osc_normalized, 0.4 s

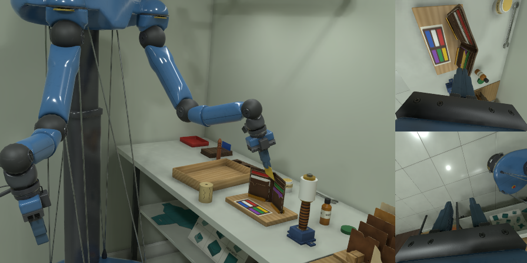R 461 -574 907, 8 23 -97, -88 47 4, 38. L 683 227 978, 23 27 -93, 58 73 36, 0. Base. Camera 1382 -1145 1464, -58 78 -24, 79 61 6

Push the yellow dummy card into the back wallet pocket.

[0.000, 0.000, 0.000, 0.000, 0.000, 0.000, 0.19, 0.149, 0.097, -0.090, 0.004, 0.036, -0.007, 1.00, 0.000, 0.000, 0.000]
